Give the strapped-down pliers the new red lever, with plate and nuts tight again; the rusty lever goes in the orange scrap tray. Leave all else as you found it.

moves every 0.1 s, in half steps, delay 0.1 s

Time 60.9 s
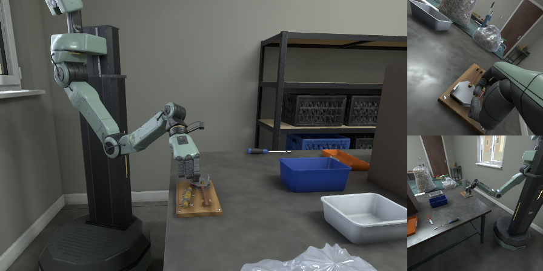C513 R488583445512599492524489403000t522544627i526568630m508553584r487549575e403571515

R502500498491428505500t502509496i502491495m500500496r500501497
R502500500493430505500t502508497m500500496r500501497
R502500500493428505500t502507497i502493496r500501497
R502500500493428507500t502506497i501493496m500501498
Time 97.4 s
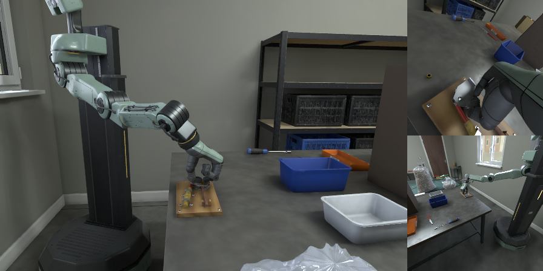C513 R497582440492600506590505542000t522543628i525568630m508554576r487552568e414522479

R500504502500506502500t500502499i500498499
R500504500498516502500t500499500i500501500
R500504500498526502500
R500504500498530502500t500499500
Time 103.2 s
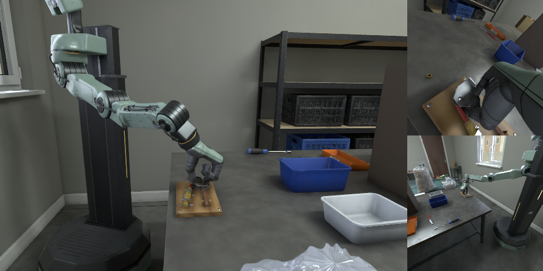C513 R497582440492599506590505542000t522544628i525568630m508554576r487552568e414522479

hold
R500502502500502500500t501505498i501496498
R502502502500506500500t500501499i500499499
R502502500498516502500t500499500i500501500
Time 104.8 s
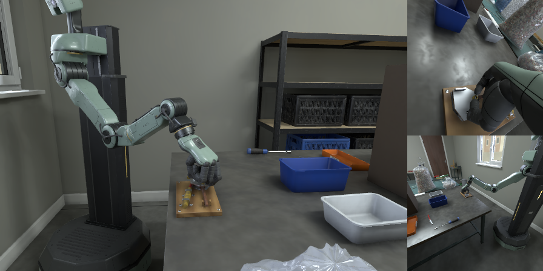C513 R496582440492600506576510436005t522539629i524573630m508552587r487549576e410555498

R498500502493578507500
R498500502493578507500r500500501
R498500504493576507500r500500501
R498500504493570507500
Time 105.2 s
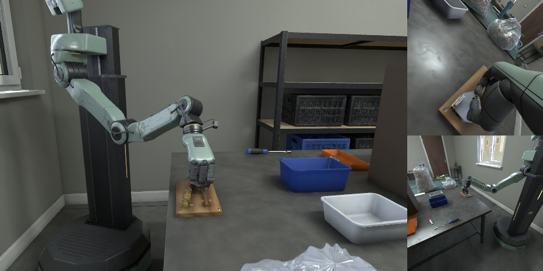C513 R495582440493600507532509406005t522539629i524573630m508553589r487549579e416553505

R500500502495564507500m500500501
R500498502497540504500
R498498500498514502500
hold
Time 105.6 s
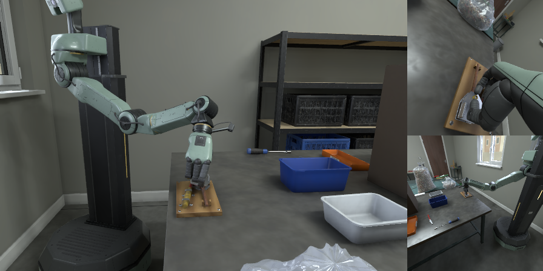C513 R495582441492599506487505401005t522539629i524573630m508552589r487549579e424542506

hold
Rt501501500
R502500502500498500500t500504500i500496500
R500500500500496500500t500505500
R500500500500492500500i500495500
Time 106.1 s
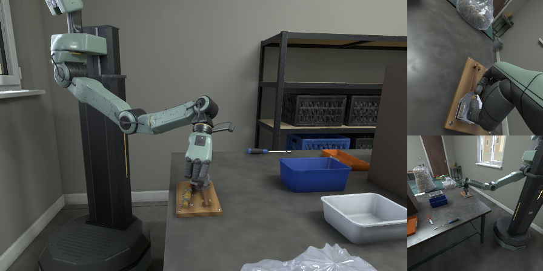C513 R495582441492599506487505401003t522540629i524573630m508552590r487549579e425542506

R500500500502474500500t500500499i500499499
R500500498504454498500t501506496i501494496m500500498r500500498
R500502498505438495500t502512493i503488493m500499496r500500496
R500500498507428495500t502514493i503486493
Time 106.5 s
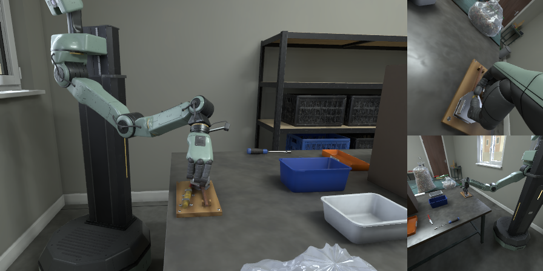C513 R495582441491599506507506400000t522543628i524569630m508553589r487549579e421547506

R502500498507422495500m500500496r500500496
R502500498507422495500m500500496r500500497
R502502500507422493500t502512494i500488494m500500496r500500497
R504502500507420493500t502511495i500489494m500500496r500501497
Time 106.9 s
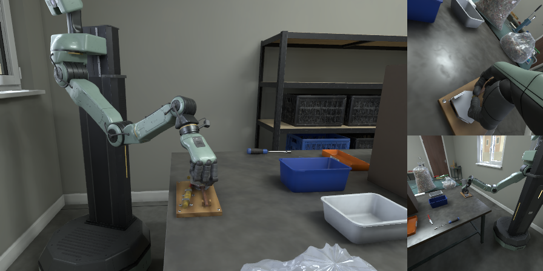C513 R495582440491599506561510421000t522544628i527568630m508552584r487549574e413555502

R502502500507422495500t502510496i500491495m500500496r500501497
R502502500507424495500t502508496i501492495m500500496r500501497
R502502500508430497500t502507497i501493496r500501497
R502502502506438497500m500501498
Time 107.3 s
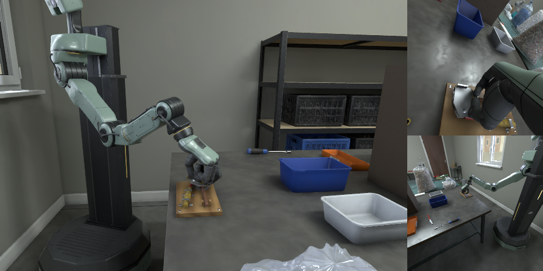C513 R496582440492600505592510463000t522544628i525568630m508552579r487550571e409552493

R502502502505444495500t501506498i501494497r500501498
R502502502505446495500m500502499r500501499
R502502502504456498500m500501499
R502502502504468498500
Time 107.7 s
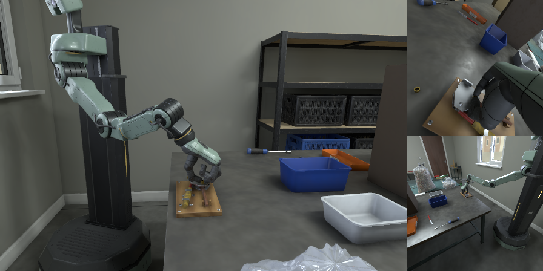C513 R496582440492599506599508510000t522544628i525568630m508553577r487551568e411540485

R502504502504474498500
R502504500502476500500
R502504502502480500500i501495497
R500504502500488500500
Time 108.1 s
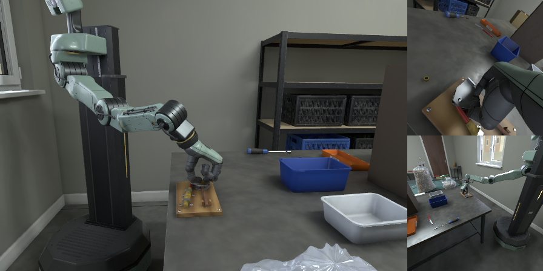C513 R497582440492599506594505535000t522544628i525568630m508554576r487551568e414527480

hold
hold
R500500500500500500500
hold
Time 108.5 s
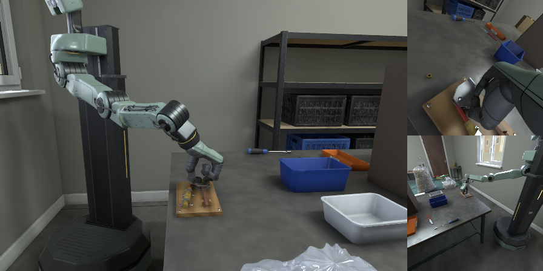C513 R497582440492599506590505542000t522544628i525568630m508554576r487551568e414522479

hold
hold
R500500500500500500500
hold
hold
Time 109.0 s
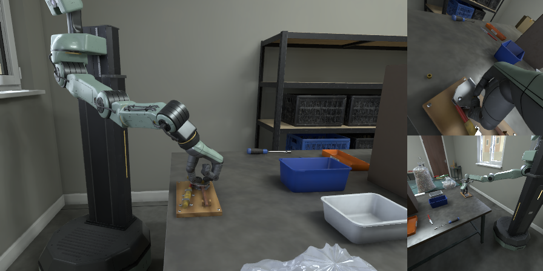C513 R497582440492599506590505543000t522544628i525568630m508554576r487551568e414522479

hold
R500502500500502500500t502505498
R502504500500508500500t501502499i501498499
R502504500498516502500t500499500i500501500
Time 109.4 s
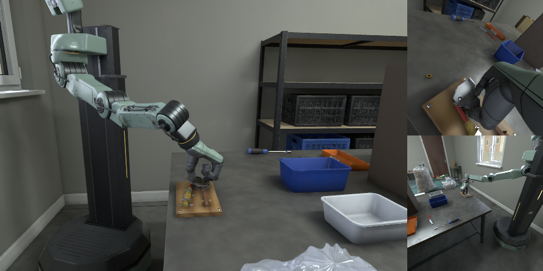C513 R497582440492599506591505542000t522544628i525568630m508554576r487551568e414522479

R500504502498524502500
R498504502498530502500t499499500i499502500
R498504500496534502500t500499500
R498502500496542502500t500498500i500503500
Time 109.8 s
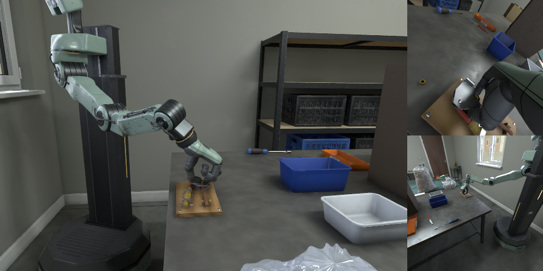C513 R497582440492599506597507523000t522542628i524569630m508554576r487551568e412534483

R498500500496548502500t500496500
R500500500496550502500
R500500500495554505500t500499500i499502500m500499503r500499503
R498500500495564505500m500500507r500499506
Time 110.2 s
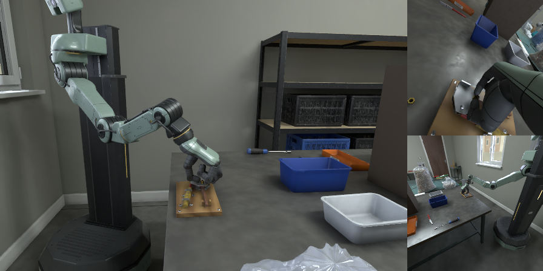C513 R496582440492599506599509486005t522539628i524572630m508554576r487551568e409547489

R496500500493572505500m500500507r500499506
R496500500493576507500m500500507r500499507
R498500502493578507500m500499506r500499506
R498500502493580507500m500500503r500499505
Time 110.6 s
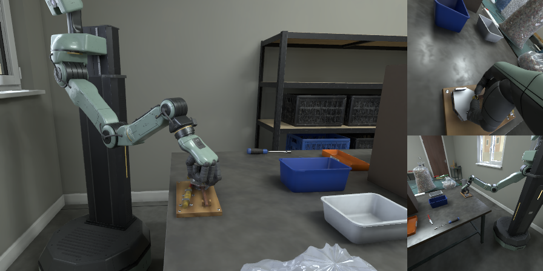C513 R496582440492599507576511436005t522539628i524573630m508553585r487549576e410555498

R498500502491578507500m499500503
R498500502491578507500
R498500504493576507500m500500502
R498500502493570507500
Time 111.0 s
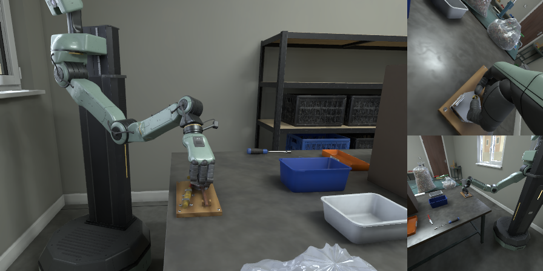C513 R495582440492600506525508404005t522539628i524573630m508553588r487549579e416553505

R498498502495562507500i500500501
R500498502497540504500
R500498500496516502500
hold
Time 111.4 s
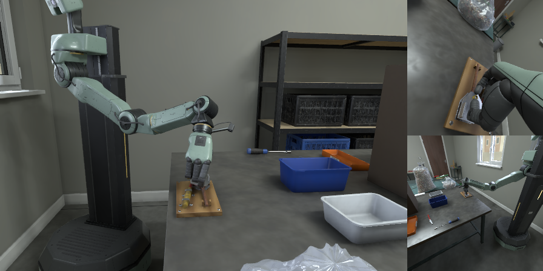C513 R495582441492599506488505401005t522539628i524573631m508553589r487549579e425542506

hold
R500500502502498500500i500498500
R500500502502496500500t501504501i501495500
R500500500500496500500i501495500
